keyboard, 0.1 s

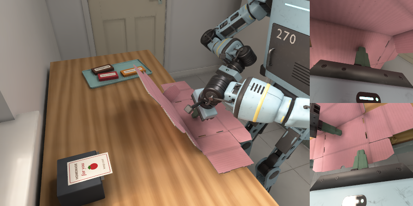R 271 531 808, -66 66 -36, -32 18 93, 0. L 170 558 669, -16 89 43, -30 -46 83, 0. Base. Camera 1434, 1 60 80, 100 -1 0

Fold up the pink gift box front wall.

R> d16 f15 i2 j3
